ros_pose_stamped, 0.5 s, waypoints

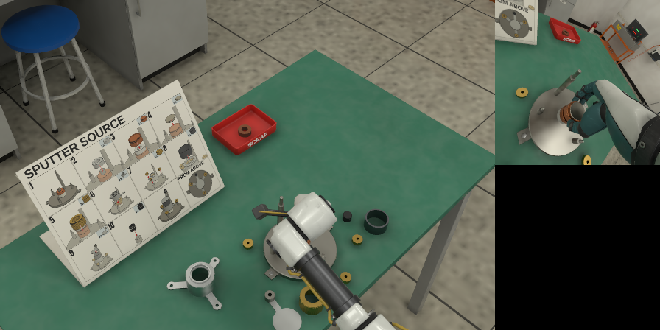R 536 -442 77, 1 0 -100, 65 -76 0, 38, tips 15 20 124, 24 73 126, 6 73 125, -10 42 56, -22 42 51. Base. Camera 35 178 1166, 50 -45 -74, -68 -73 -1
pose: {position: {x: 0.5356, y: -0.4422, z: 0.0772}, orientation: {x: 0.938, y: 0.347, z: 0.003, w: 0.000}}
gripper: {position: 0.0378}
thumb: {thumb_x: 0.0152, thumb_y: 0.0202, thumb_z: 0.1243}
index: {index_x: 0.0238, index_y: 0.0726, index_z: 0.1256}
middle: {middle_x: 0.0057, middle_y: 0.0733, middle_z: 0.1249}
ring: {ring_x: -0.0097, ring_y: 0.0422, ring_z: 0.0563}
little: {little_x: -0.0219, little_y: 0.0418, little_z: 0.0510}
base: {forward: 0.0000, left: 0.0000, turn_left: 0.000}

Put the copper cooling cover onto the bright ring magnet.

pose: {position: {x: 0.5354, y: -0.4422, z: 0.0688}, orientation: {x: 0.938, y: 0.347, z: 0.003, w: 0.001}}
gripper: {position: 0.0234}
thumb: {thumb_x: 0.0163, thumb_y: 0.0371, thumb_z: 0.1210}
index: {index_x: 0.0227, index_y: 0.0632, index_z: 0.1242}
middle: {middle_x: 0.0057, middle_y: 0.0659, middle_z: 0.1229}
ring: {ring_x: -0.0098, ring_y: 0.0423, ring_z: 0.0562}
little: {little_x: -0.0213, little_y: 0.0410, little_z: 0.0516}
base: {forward: -0.0001, left: -0.0001, turn_left: 0.000}
